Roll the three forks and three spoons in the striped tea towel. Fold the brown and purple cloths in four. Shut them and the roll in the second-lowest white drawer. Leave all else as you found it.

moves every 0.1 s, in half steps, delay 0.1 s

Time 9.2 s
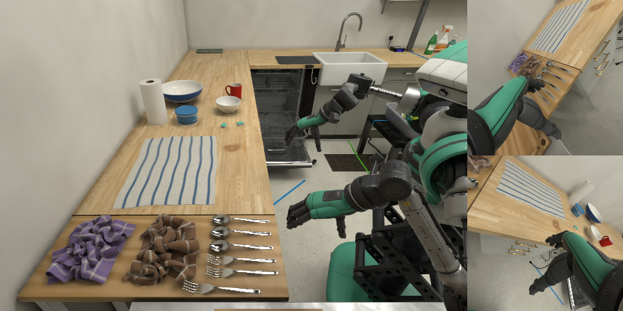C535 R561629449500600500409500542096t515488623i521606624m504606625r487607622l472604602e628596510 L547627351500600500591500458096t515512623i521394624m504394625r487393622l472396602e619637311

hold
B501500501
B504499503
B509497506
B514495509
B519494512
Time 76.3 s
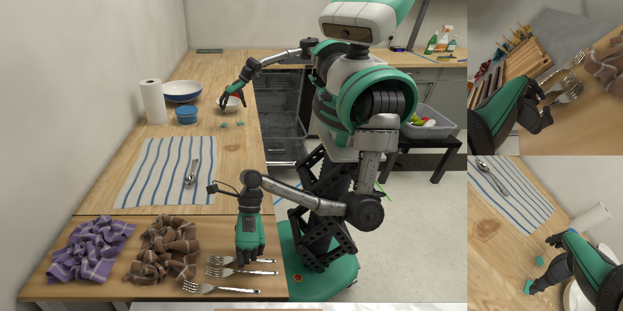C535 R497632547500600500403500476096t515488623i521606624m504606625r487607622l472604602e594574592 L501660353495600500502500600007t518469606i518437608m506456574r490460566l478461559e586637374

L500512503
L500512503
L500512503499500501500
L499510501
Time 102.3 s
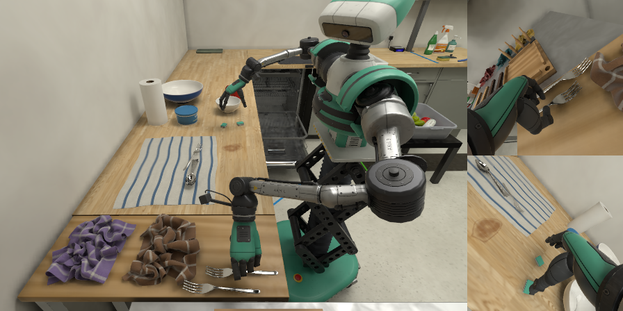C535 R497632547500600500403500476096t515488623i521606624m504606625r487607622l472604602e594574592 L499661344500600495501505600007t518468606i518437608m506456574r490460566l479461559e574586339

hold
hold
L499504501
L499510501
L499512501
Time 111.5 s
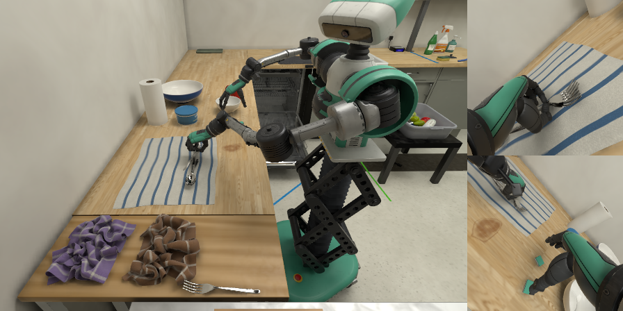C535 R496632547500600500403500476096t515488623i521606624m504606625r487607622l472604602e594574592 L453661484476597498597523497000t518463606i519447608m507456567r490458560l479459554e527602409

L501506499499500513500
L501504499500500508500
hold
hold
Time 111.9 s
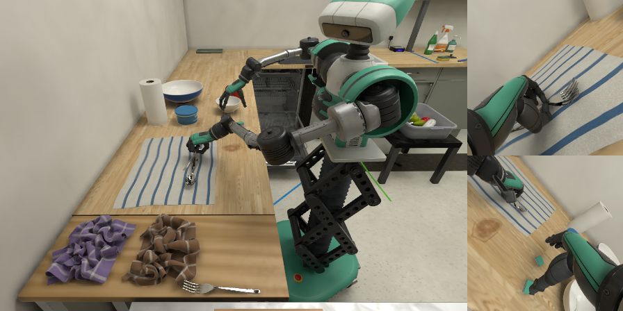C535 R497632547500600500403500476096t515488623i521606624m504606625r487607622l472604602e594574592 L453662484469595498595531497000t518463606i519446608m507456567r490458560l479459554e528604409

hold
Lt500499500i500502499
Lt499500500i500501500
Lt500501500i500499500
Lt500502500i500498500
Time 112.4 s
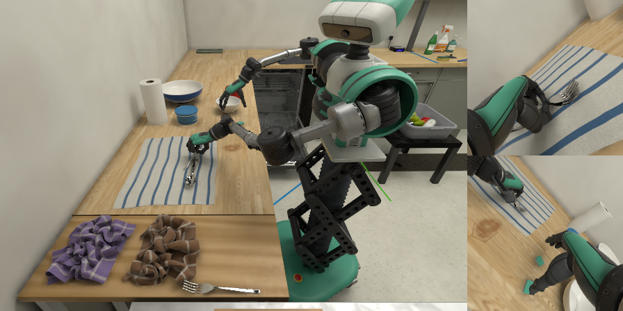C535 R496632547500600500403500476096t515488623i521606624m504606625r487607622l472604602e594574592 L453662484469595498595531497000t518463606i519446609m507456567r490458560l479459554e528604408

Lt501503500i500497499
Lt500506501i499493499m500500502r500501501l500500501
Lt500505500i499492499m500501503r500502503l500501503
Lt499503500i499494500m500500505r500502503l500501504
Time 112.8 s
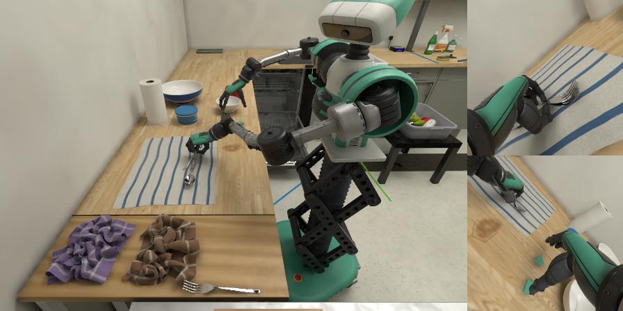C535 R497632547500600500403500476096t515488623i521606624m504606625r487607622l472604602e594574592 L453662484469595498595531497002t518466606i519443608m507456567r490458560l478459554e528604408

Lm499500505r500501504l501501503
hold
Ll501500501
Lm500500501r500500502l500500501
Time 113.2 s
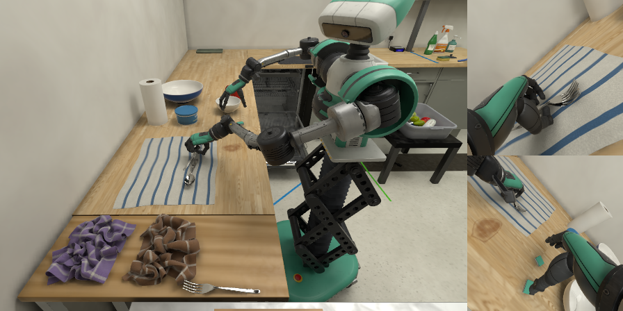C535 R497632547500600500403500476096t515488623i521606624m504606625r487607622l472604602e594574592 L453662484469595498595531497007t517469606i518437608m506457573r490460565l479461558e528604408

Li500501500l500500501
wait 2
L500484500503496494500
L499470499504492487500
L499460499505488486500
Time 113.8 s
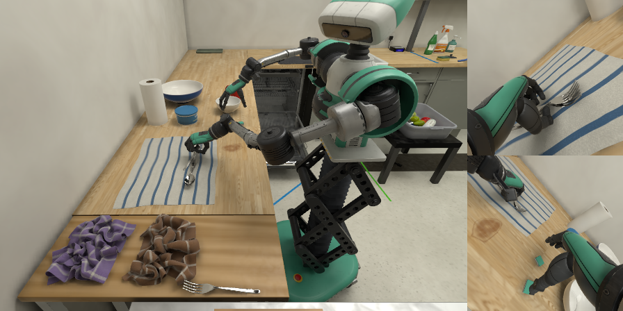C535 R497632547500600500403500476096t515488623i521606624m504606625r487607622l472604602e594574592 L453660484471596498596529499007t517469606i518437608m506457574r490460566l479461559e528604408

L500462497505484486500
L507470487504478487500e493484505
L513480474502474491500e497490494
L522486458503474494500e499498477
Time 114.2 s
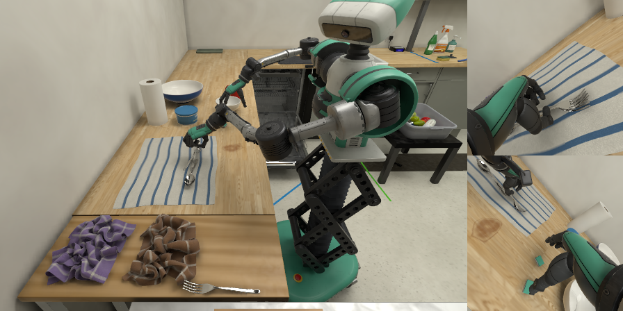C535 R497632547500600500403500476096t515488623i521606624m504606625r487607622l472604602e594574592 L454654482481598498597519512007t517469606i518437608m506457574r490460566l479461559e527601409

L529486445503474494500e503502462
L535490432501474496500e505504450
L541490423501474496500e509504440
L544492413503474494500e513504430
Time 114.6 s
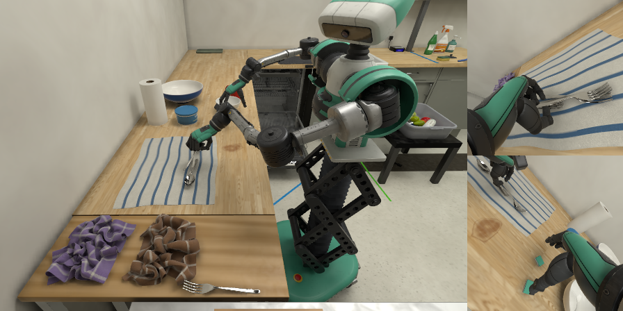C535 R496632547500600500403500476096t515488623i521606624m504606625r487607622l472604602e594574592 L460651470484599497594516531007t517469606i518437608m506457574r490460566l479461559e527601402

L548492406501474493500
L550494399500474494500
L548494395500474494500
L546496390501474493500e533498419
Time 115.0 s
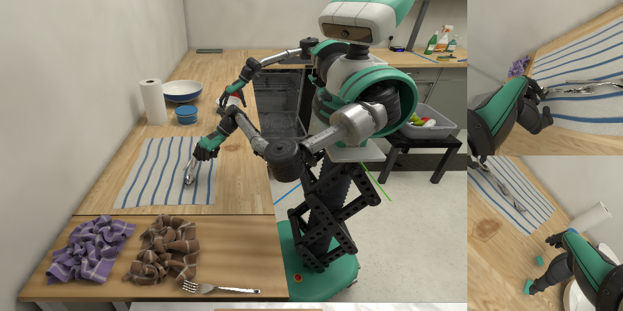C535 R496632547500600500403500476096t515488623i521606624m504606625r487607622l472604602e594574592 L470650450488599496587512548007t517469606i518437608m506457574r490460566l479461559e531602387

L545496389503474494500e538492421
L541496391503474494500e542490425
L535498394501474493500e544490432
L527498397500472494500e543488439
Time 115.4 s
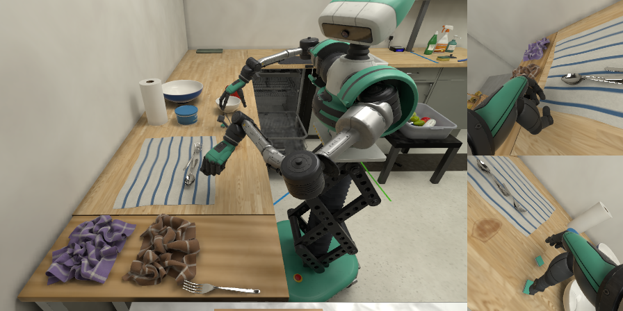C535 R497632547500600500403500476096t515488623i521606624m504606625r487607622l472604602e594574592 L479649427493600496577508564007t517469606i518437608m506457574r490460566l479461559e539601370

L523500401500474494500e542488446
L515498407501474496500e539486452
L510502412500476497500e538488459
L506502413501478499500e537484463
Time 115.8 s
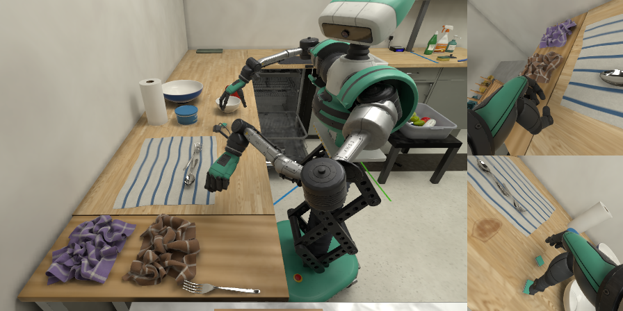C535 R497632547500600500403500476096t515488623i521606624m504606625r487607622l472604602e594574592 L483649407496600496564505577007t517469606i518437608m506457574r490460566l479461559e548598358

L505504415500478500500e535482465
L505506415499478499500
L505508415499478499500
L503508414500478500500
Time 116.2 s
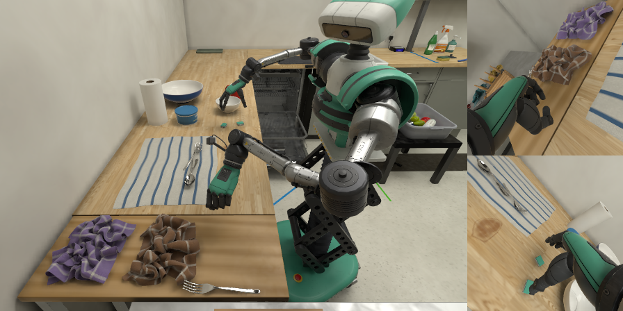C535 R497632547500600500403500476096t515488623i521606624m504606625r487607622l472604602e594574592 L484650389498600496551505586007t517469606i518437608m506457574r490460566l479461559e555595351

L505510412500478500500
L505512412500480500500
L503514414499480501500
L503516414499478501500
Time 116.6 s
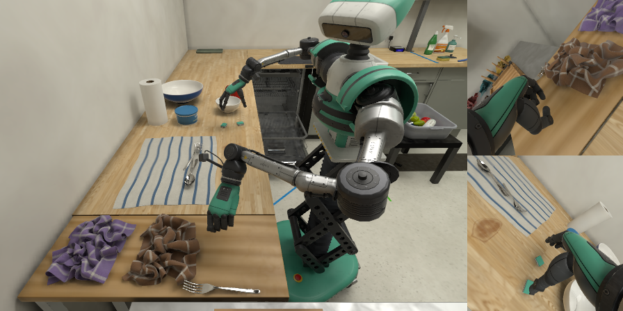C535 R497632547500600500403500476096t515488623i521606624m504606625r487607622l472604602e594574592 L485652371498600496537504593007t517469606i518437608m506457574r490460566l479461559e562593346

L502518412500478500500
L502518412500478500500
L502518412500480500500e512490492
L501520411500478500500e508490494
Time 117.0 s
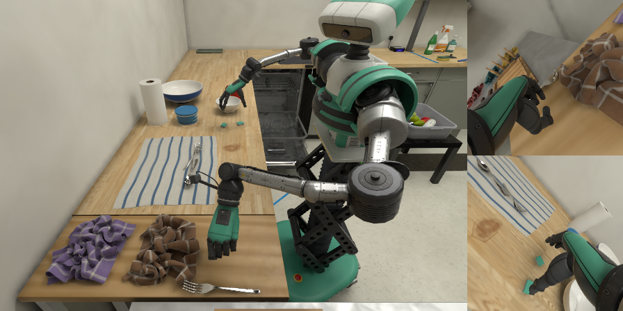C535 R497632547500600500403500476096t515488623i521606624m504606625r487607622l472604602e594574592 L486656353499600496522505598007t517469606i518437608m506457574r490460566l479461559e567591343

L501520414500480500500
L501518428499484501500
L501510449499488501500
L500506473
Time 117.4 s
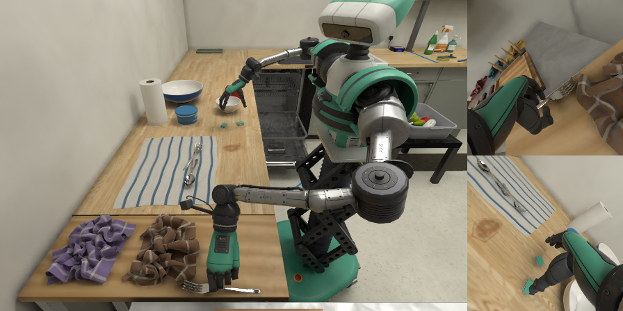C535 R496632547500600500403500476096t515488623i521606624m504606625r487607622l472604602e594574592 L486660336499600495509505600007t517469606i518437608m506457574r490460566l479461559e568590342

L500502492
hold
L500498500500498500500
hold
hold
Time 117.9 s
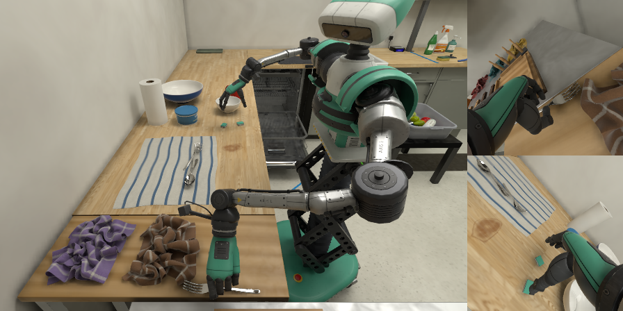C535 R497632547500600500403500476096t515488623i521606624m504606625r487607622l472604602e594574592 L486661334500600495507505600007t517469606i518437608m506457574r490460566l479461559e568590342

L501500501
L501504501
L501510501
L500512500
L500512500499502499500
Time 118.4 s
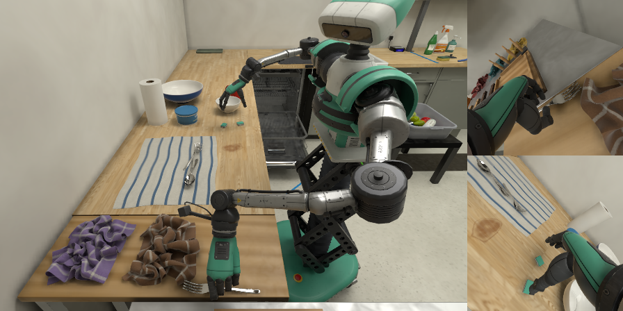C535 R497632547500600500403500476096t515488623i521606624m504606625r487607622l472604602e594574592 L486662334500600495506505600007t517469606i518437608m506457574r490460566l479461559e568590342

L501512501
L501512501
L501510501
L500510500
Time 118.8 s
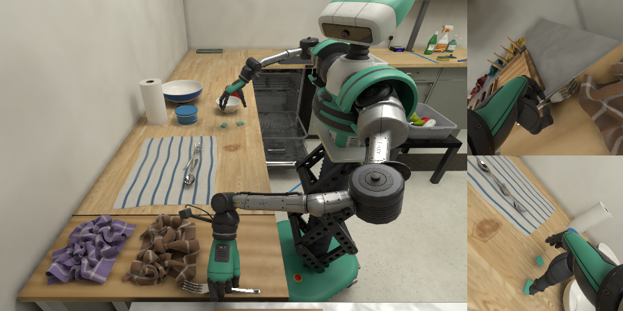C535 R497632547500600500403500476096t515488623i521606624m504606625r487607622l472604602e594574592 L486664334500600495507505600007t517469606i518437608m506457574r490460566l479461559e568591343

L500508500
hold
hold
hold
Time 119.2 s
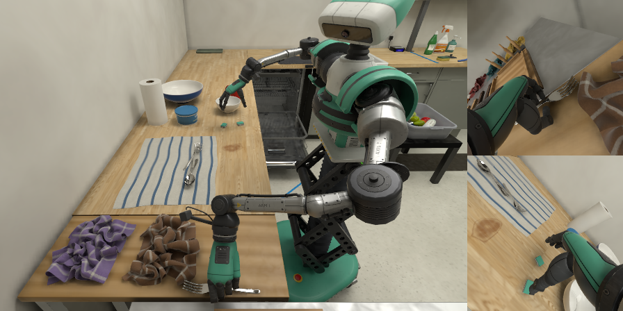C535 R497632547500600500403500476096t515488623i521606624m504606625r487607622l472604602e594574592 L486666334500600495507505600007t517469606i518437608m506457574r490460566l479461559e567592343

Lt500495500i501505500
hold
Li500505500
Li500505500
Lt500499500i500505500
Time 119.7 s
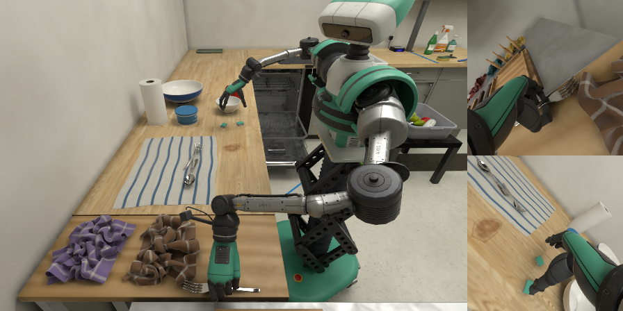C535 R497632547500600500403500476096t515488623i521606624m504606625r487607622l472604602e594574592 L486666334500600495507505600000t517464606i518442608m506457574r490460566l479461559e567592343

Lt500499500i501506499
Lt500498500i500503499
Lt500501500
Lt501498498i501503498m500500498r500499498l500500498
Lm500500497r500500497l501500497
Lt501496498i501504498m500500497
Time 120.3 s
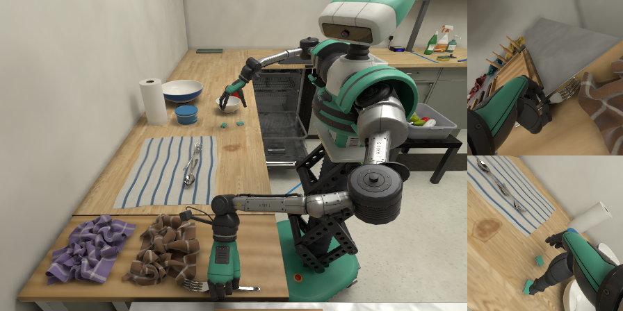C535 R497632547500600500403500476096t515488623i521606624m504606625r487607622l472604602e594574592 L486666334500600495507505600000t518464606i519446608m506457573r490460565l478461558e567592343

Lm500500497r500500497l501499497
Lt500497499m500500497r500500497
Lm500500497l500500498
Lm500500497r500500497l500500498
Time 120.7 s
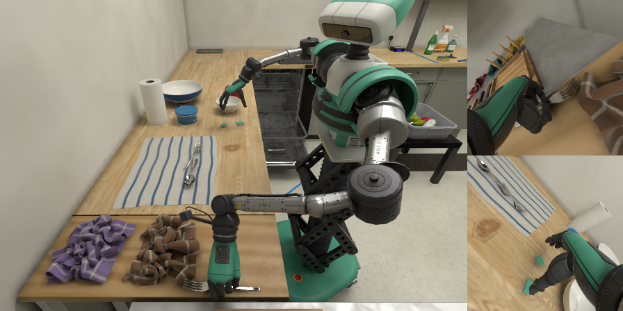C535 R497632547500600500403500476096t515488623i521606624m504606625r487607622l472604602e594574592 L486666334500600495507505600000t518463605i519447608m506457569r490460562l479460555e567592343

L500498500t500497499m500500497l500500498
L500490500
L500482500m500499498r500499498l500499499
L500478500
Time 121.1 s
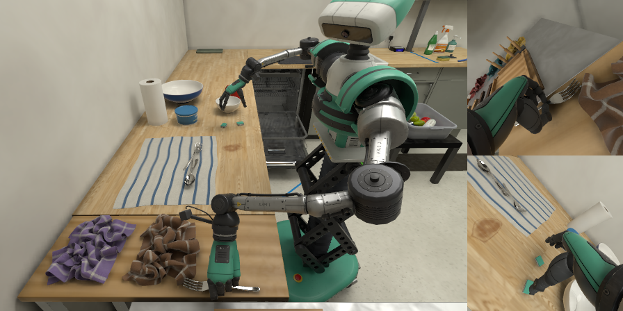C535 R496632547500600500403500476096t515488623i521606624m504606625r487607622l472604602e594574592 L486665334500600495507505600000t518463606i519447608m506456566r490460559l479460553e568592343

L501482501
Li500504498r500498499
hold
hold
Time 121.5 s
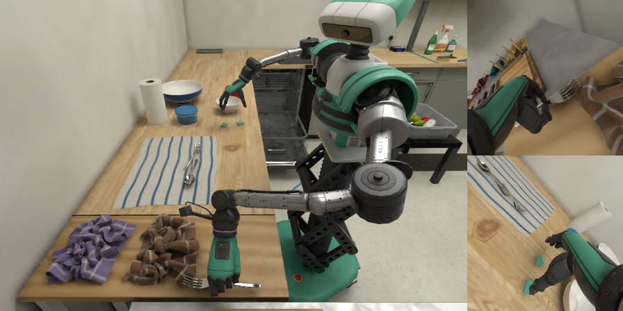C535 R497632547500600500403500476096t515488623i521606624m504606625r487607622l472604602e594574592 L486662334500600495507505600000t518463606i519447608m506456565r490458558l478459552e568591342

L507484504
L514466508
L518454516499504501500
L518454525499508501500
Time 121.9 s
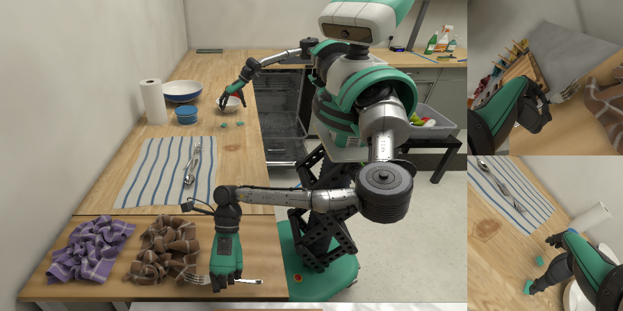C535 R496632547500600500403500476096t515488623i521606624m504606625r487607622l472604602e594574592 L488658335500600495507505600000t518463606i519447608m506456565r490458557l478459552e570589341

L510464534500512500500
L503478541501518499500
L496488551501520499500
L497488557500522500500
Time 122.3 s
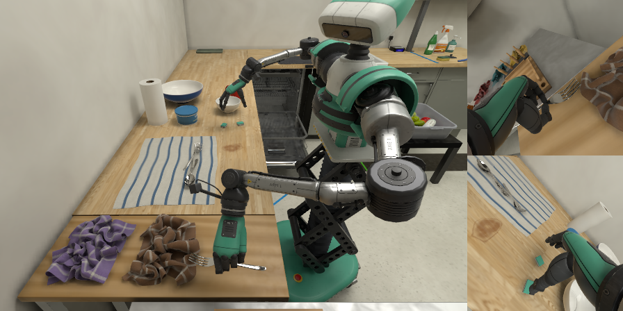C535 R497632547500600500403500476096t515488623i521606624m504606625r487607622l472604602e594574592 L490651343499600495518506598000t518463606i519447608m506456565r490458557l478459552e573586340

L497488565500522500500
L496488570500522500500
L493490575500520500500e479504508
L492492580500520500500
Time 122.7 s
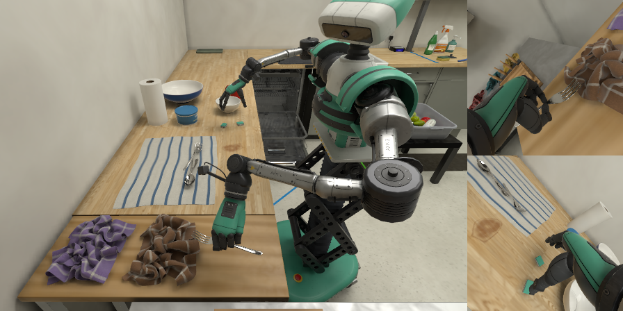C535 R497632547500600500403500476096t515488623i521606624m504606625r487607622l472604602e594574592 L489649357498600494533506594000t518463606i519447608m506456565r490458557l478459552e572587340

L494492584500520500500
L494494587501522499500
L491494587501522499500
L490494588500522500500
